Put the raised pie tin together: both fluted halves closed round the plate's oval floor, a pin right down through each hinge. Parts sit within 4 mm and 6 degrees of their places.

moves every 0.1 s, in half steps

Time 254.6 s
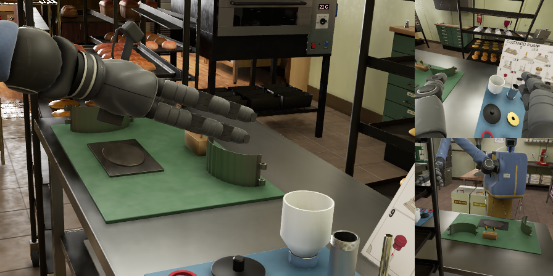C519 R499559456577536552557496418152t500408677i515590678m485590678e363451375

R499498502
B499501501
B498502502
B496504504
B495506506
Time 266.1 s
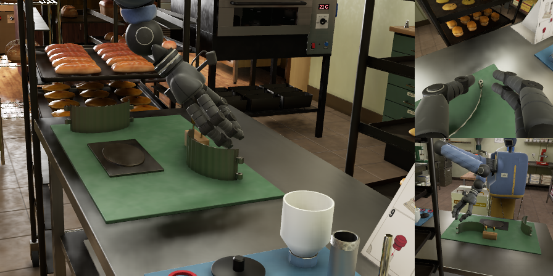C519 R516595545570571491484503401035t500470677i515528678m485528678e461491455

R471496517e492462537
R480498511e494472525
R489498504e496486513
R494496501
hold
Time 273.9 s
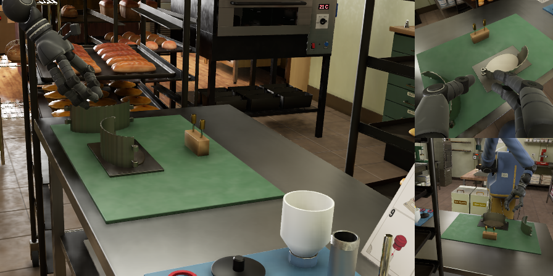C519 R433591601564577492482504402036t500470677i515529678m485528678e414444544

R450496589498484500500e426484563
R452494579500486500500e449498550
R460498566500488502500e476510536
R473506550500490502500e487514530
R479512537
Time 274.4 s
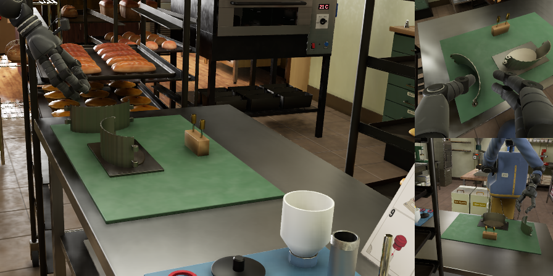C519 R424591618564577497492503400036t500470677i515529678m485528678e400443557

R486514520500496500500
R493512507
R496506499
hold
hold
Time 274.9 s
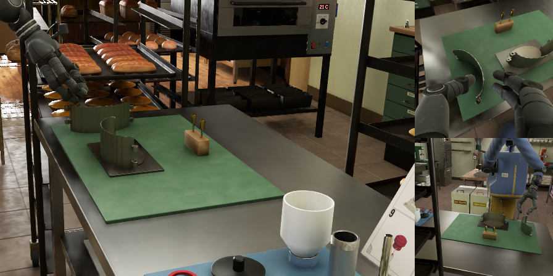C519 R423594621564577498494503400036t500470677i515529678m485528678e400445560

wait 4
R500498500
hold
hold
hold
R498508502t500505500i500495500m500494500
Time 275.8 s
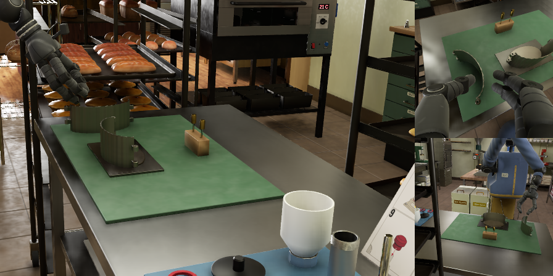C519 R423594621564577498494503400036t500470677i515529678m485528678e400445560

R498520502
R496536501t500505500i500495500m500494500
R496546499t500505500i500495500m500494500
R498546500500500498500t500505500i500495500m500494500
R498538500t500505500i500495500m500494500
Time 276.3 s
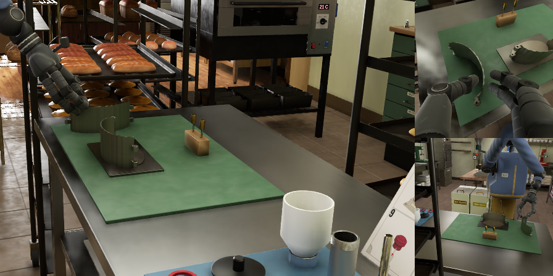C519 R423603621564577498493503400019t500478677i515521678m485519678e402452565

R496526501t500505500i500495500m500494500
R496514499t500505500i500495500m500494500e498512512
Rt500505500i500495500m500494500e497506506
Rt500505500i500495500m500494500
Rt500505500i500495500m500494500
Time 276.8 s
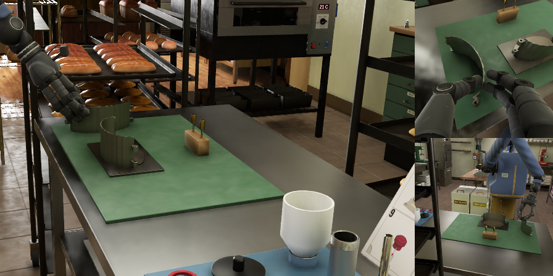C519 R423608621564576498494503400004t500486677i515514678m485511679e401455568

Rt500505500i500494500
Rt500500499i500494500m500499499
Rt500505498i500497499m500495498
Rt500513494i500493496m500488495
Rt500521490i500488493m500483492
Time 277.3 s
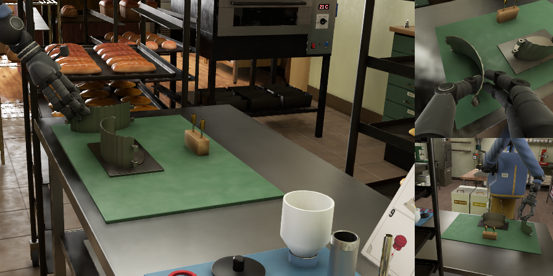C519 R423608621564577498494503400000t500488677i515509678m485508679e401455568

Rt500521489i500486493m500483492
Rm500482492
hold
Rt500520490
R498498502m500483492
hold
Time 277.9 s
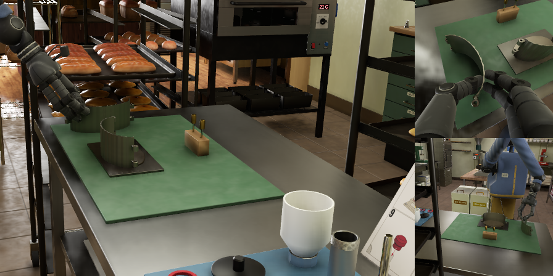C519 R423608621564577498494503400000t500489676i515509678m485507678e402455568

R498496500
R498484500
R502472500
R522462502500492500500
R546460502500482498500
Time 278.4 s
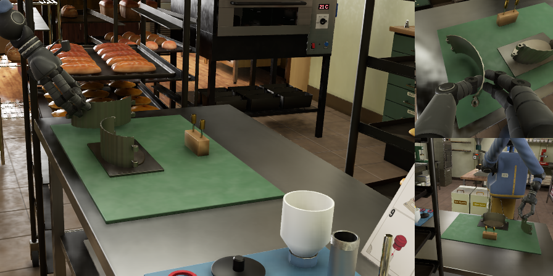C519 R425603621564577499496503400000t500489676i515509678m485507678e403452564

R573472500500472498500
R591486501500466498500e563490428
R595494500500464498500e571496419
R592494495502462498500e577500408
R580494485502462498500e579502396
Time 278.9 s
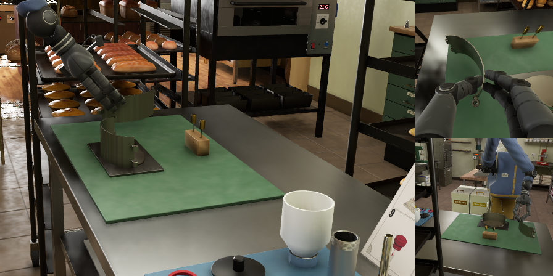C519 R448600622562577518525502403000t500489676i515509678m485507678e418449545

R567492473502462498500e576502387
R555494461502460498500e574506375
R551494452502460498500
R542496444502462498500
R536494441502462498500
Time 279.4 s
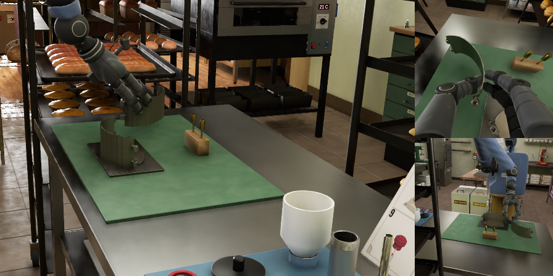C519 R463600611553576538556502417000t500489676i515509678m485507678e436449512

R528494440502462498500e557528341
R525494437502464498500
R519496438502466498500e546548339
R516496440502468500500e542562337
R516496440502470500500e535570340
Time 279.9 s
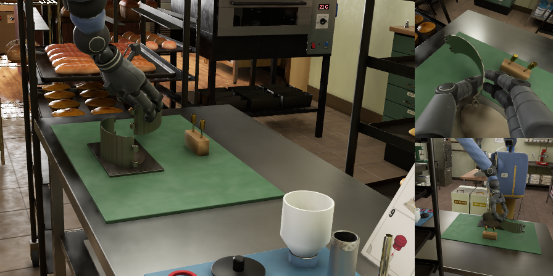C519 R469600597541575552578502437000t500489676i515509678m485507678e447458472

R516494440502470500500e525574344
R514496440500468498500e514574348
R515496434500466498500e503578352
R516496430502466500500e494580355
R515496434502468500500e490582368
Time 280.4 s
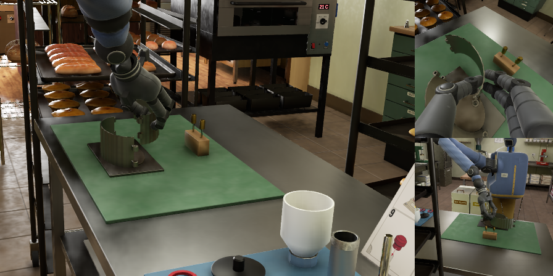C519 R473600579522574563593502464000t500489676i515509678m485507678e449476433

R514498442500470500500e490582391
R512504455500476500500e492576413
R510510467500484500500e496568439
R503514482500492500500e500554462
R499512494e503540480
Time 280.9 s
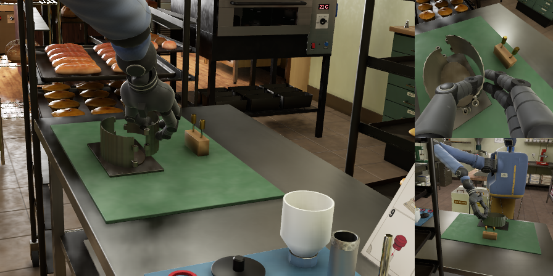C519 R476602568510574566598502483000t500489676i515509678m485507678e448493413

R496506499e504524490
hold
hold
hold
hold
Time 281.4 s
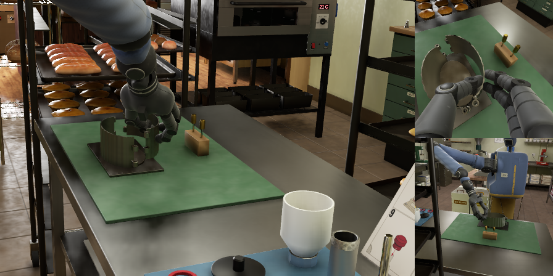C519 R476603567510574566598502482000t500489676i515509678m485507678e448495412

R494504499500498498500
R488510498498496498500e503518496
R483514495496496497500e504526499
R479512494494496497500e503522494
R477506494
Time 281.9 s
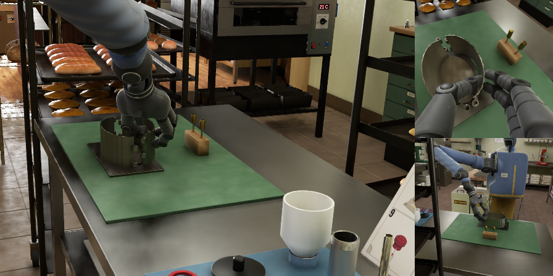C519 R474607566510576564599500485000t500489676i515509678m485507678e449498412

R477502492
R481498493
R487498496
R492498499
hold
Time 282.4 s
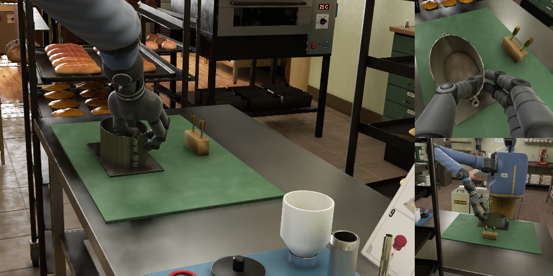C519 R470607565510576564599499486000t500489676i515509678m485507678e448499410

hold
R498498502502500500500
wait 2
Rt500515493i500489495m500487494
Rt500505498i500496499m500495498
R496496499t500499500i500501500m500501500
R498492500t500498500i500502500m500502500
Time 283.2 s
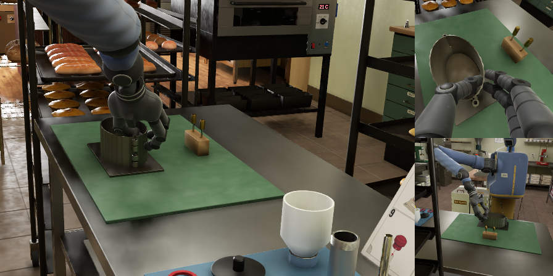C519 R470607565510576565599500486000t500488677i515510678m485508678e448500410

R498484502t500497500i500503500m500503500e498512489
R497470504t500497500i500504500m500504500e498518489
R502452511499502496500t500489500i500512500m500514500e500522488
R510438522499504492500t500485500i500516500m500518500e505524497
R526450547501508482500e519516530
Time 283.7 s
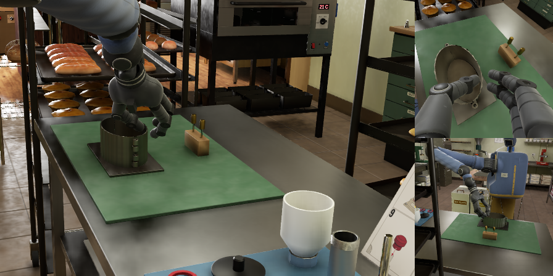C519 R471598567513576564599497484022t500477677i515521678m485521678e448503408

R543468570502514474500e532494564
R549482583501516468500e538480586
R551486584501516468500e537480594
R546486575503516470500e532484589
R541488568503516472500e528488586
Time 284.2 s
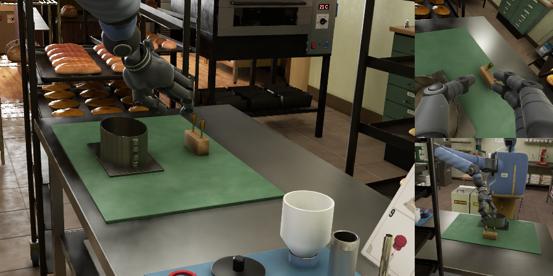C519 R485593586539569562592473472036t500470677i515528678m485529678e457498430

R535490557502514474500e523492579
R530492550502510478500e517496566
R524492541503508482500e513500553
R519494532502508486500
R511494520502506490500
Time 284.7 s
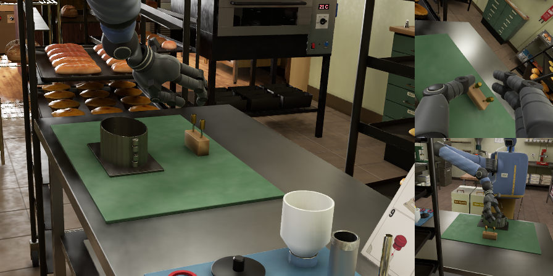C519 R494591598555559558583458463036t500470677i515528678m485529678e461496447

R504496513
R501496506
R500496502500500498500
hold
hold
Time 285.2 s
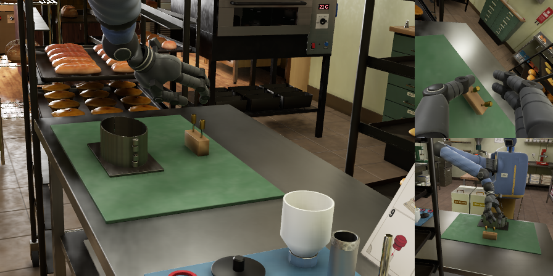C519 R495591600557558558582456463036t500470677i515528678m485529678e462496449

hold
R498510502498502498500t500505500i500495500m500494500
R500524500
R500538500t500505500i500495500m500494500
R498542500t500505500i500495500m500494500
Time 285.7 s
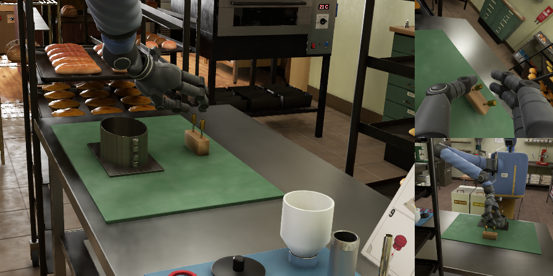C519 R495596600558558557581455462026t500475677i515524678m485523679e463499451

R496532501t500505500i500495500m500494500
R496518501t500505500i500495500m500494500
R496506501t500505500i500495500m500494500
Rt500505500i500495500m500494500
Rt500505500i500495500m500494499
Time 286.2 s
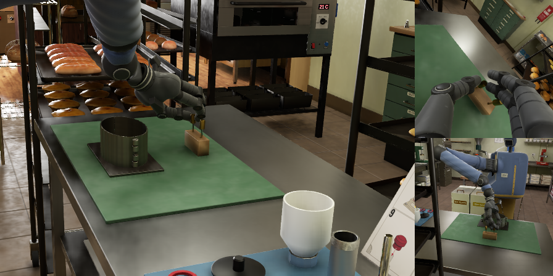C519 R495602600558558557581455462010t500483677i515517678m485515679e464502452

Rt500505500i500495500m500494499
Rt500500499i500495500m500499500
Rt500499500i500495500
Ri500495500m500499499
Rt500504499i500499499m500496499
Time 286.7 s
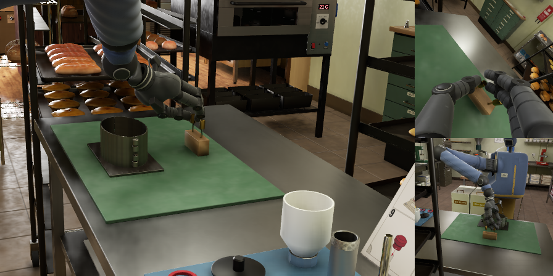C519 R495602600558558557581455462005t500483677i515509678m485513679e464502452

Rt500508497i500498498m500494498
Rt500511496i500496497m500491497
Rt500510496
Ri500497499m500490496
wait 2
Ri500499500
R496496501
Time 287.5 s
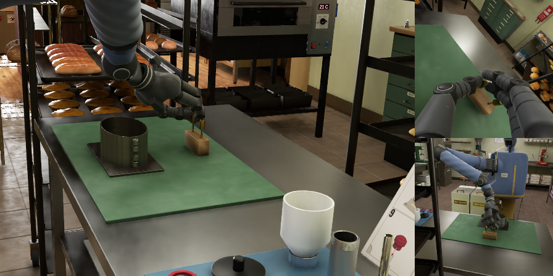C519 R495602600558558557581455462000t500486676i515504675m485513679e464502452

hold
hold
hold
R498482500
R498468500e495482495
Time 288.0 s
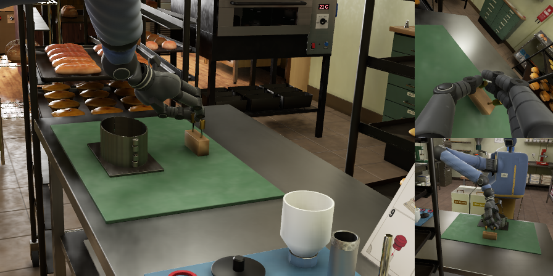C519 R495601600558558557581455462000t500486676i515504675m485513679e464502451

R496446501
R494432501
R488424500
R474428500498500500500
R441444500e488458510
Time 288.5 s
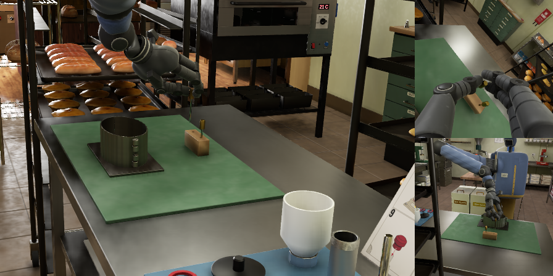C519 R493585600558558557581455462000t500487676i515504675m485513679e461492450

R409464499498502498500e490454525
R391482498496502497500e493458543
R387488497e491454555
R387490497
R389490497498502500500
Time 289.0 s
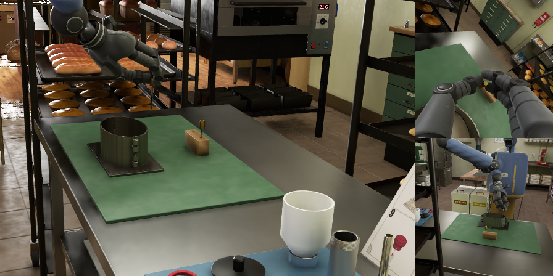C519 R467579599560557556580454462000t500487676i515504675m485513679e458479461

R399494497496502499500
R415496500e478448581
R433502499
R450510498
R472516499498500500500
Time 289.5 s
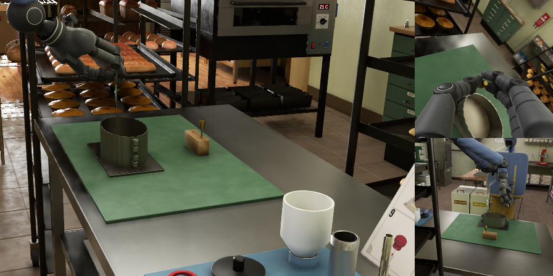C519 R447579598560558555580453462000t500487676i515504675m485513679e453467480

R488514500
R496506501
R496500501
Rt500508497m500489496
hold
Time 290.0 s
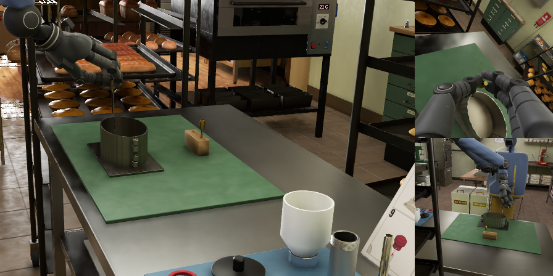C519 R446581598560558555580452463000t500487676i515504675m485513679e453468483

hold
hold
hold
R498502502496502497500
R497506504493502495500
R497512506
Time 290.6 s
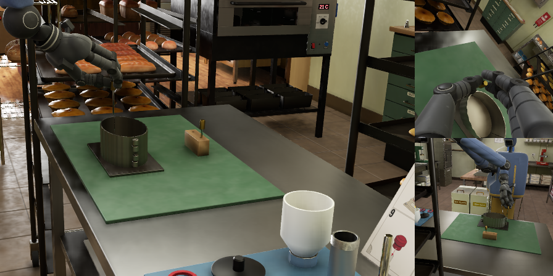C519 R446582599562558553578450464000t500487676i515504675m485513679e452466487

R496516501496500497500
R496518497
R496522497m500487495
R498530500t500504498m500487495
R498534502e512526510
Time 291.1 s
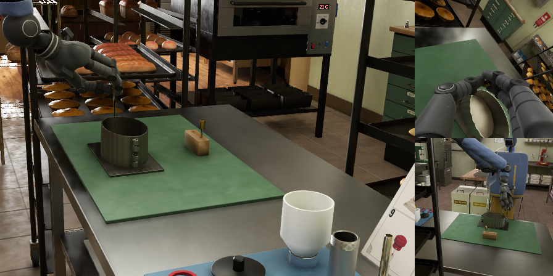C519 R446587598562558552578449464000t500489675i515504676m485515679e453469491

R498538502
R498536502m500485494
R496534499t500502500i500501501m500488495
R494532499
R496524501t500503499i500501500
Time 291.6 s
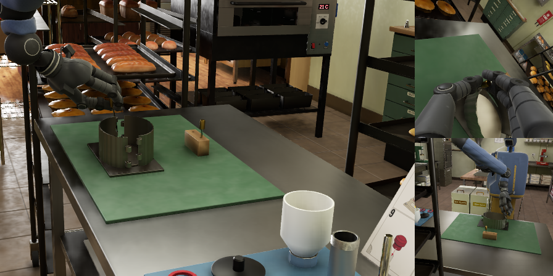C519 R447597598562558552578449464000t500487676i515505676m485511678e456476496

R496520501t500505498i500500499m500490496
Ri500501500m500498500
Rt500503499
Rt500501500i500502501m500502501
Rt500501500i500501501m500501501
hold
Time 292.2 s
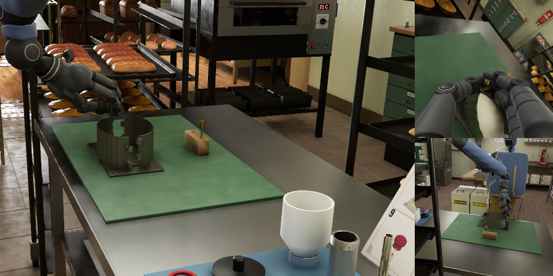C519 R447599598562558552578449464000t500491675i515507677m485507677e457478497

Rt500498500i500503500m500503500
R496496501t500492501i500509501m500509501
R496488501t500488501i500513501m500513501
R496482499t500490501i500511501m500511501
R494478499t500494501
R492478499502500498500e496488487
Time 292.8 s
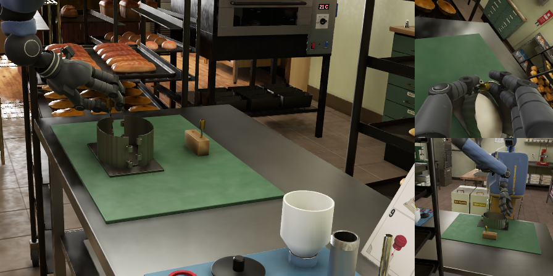C519 R446596598562558552578449464018t500479676i515520678m485519678e456476496

R490480498504500499500
R487486496504500499500
R485488493506500499500
R485490493506500499500
R489490496
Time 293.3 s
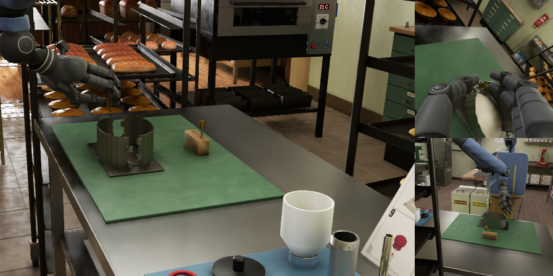C519 R444593597563556555578450462020t500478677i515520678m485520678e455473495

R490492498504500499500
R492494499
R494498499
hold
hold
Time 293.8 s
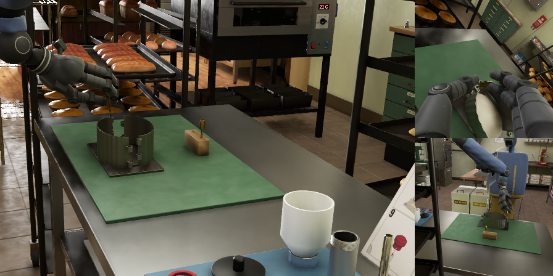C519 R443592597563554556578450461020t500478677i515520678m485520678e455473496

hold
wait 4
R496498499t500505500i500495500m500495500
R496498497
Rt500505500i500495500
Rt500505500i500495500m500495500
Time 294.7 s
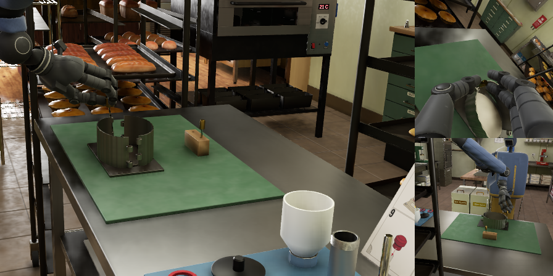C519 R443592596563554556578450461010t500483677i515516678m485516678e455473495

Rt500505500i500495500m500495500
Rt500505500i500495500m500495500
Rt500500499i500495500m500500499
Rt500499499i500495500m500500499
Rt500505498i500499499m500495498
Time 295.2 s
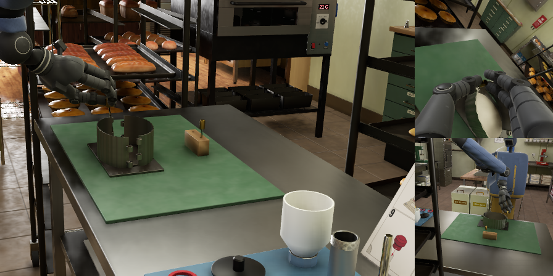C519 R443592596563554556578450461004t500485677i515508678m485515678e455473496

Rt500510497i500497498m500492498
Rt500512496i500496497m500490497
R496486499
R494474499t500508497m500489496
R492460499
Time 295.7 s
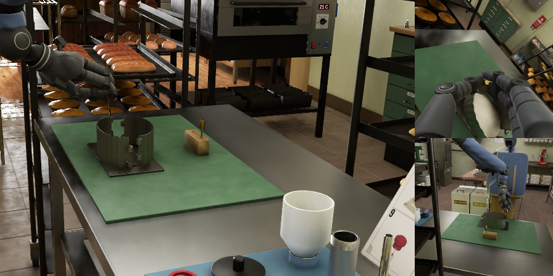C519 R443589596563554556578451461000t500489676i515505675m485515679e454472494

R492452499
R498442498e487466455
R512442500498502502500
R546460504497504504500
R582486508497506506500
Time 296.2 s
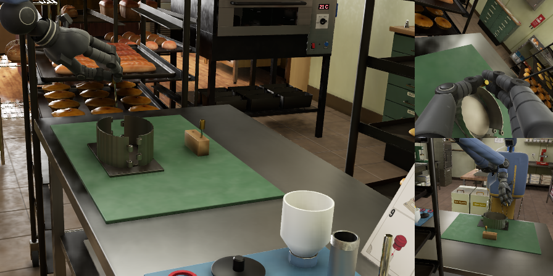C519 R449577596563556554578451460000t500489676i515505675m485515679e451465483

R606500510497506506500e533562400
R610502511497504506500e525558415
R606502512497504506500e518548432
R604502512497506506500
R602504511497506504500
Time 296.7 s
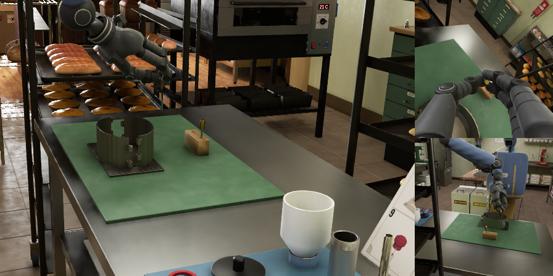C519 R478579599562562548578454457000t500489676i515505675m485515679e457476465

R598506511497506504500
R582512508499504504500e511530484
R564522507499504504500e512528492
R534530504
R512536502
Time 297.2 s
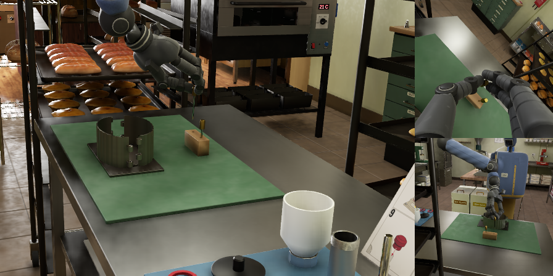C519 R495585600562564545578456455000t500489676i515505675m485515679e460483463

R498530500
R496518499
R496506501
hold
hold
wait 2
